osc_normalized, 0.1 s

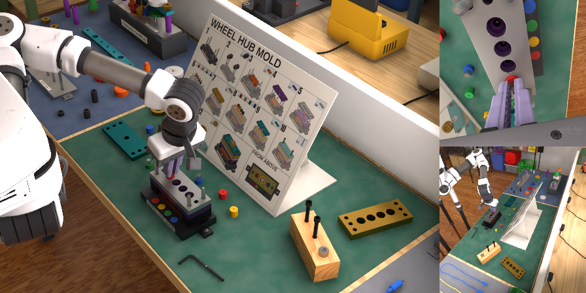R 581 106 972, 0 28 -96, -100 1 0, 7. Base. Camera 55 -748 1861, 47 61 -64, 79 -61 0

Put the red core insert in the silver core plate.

[0.000, 0.000, 0.000, 0.000, 0.000, 0.000, 1.00, 0.000, 0.000, 0.000]
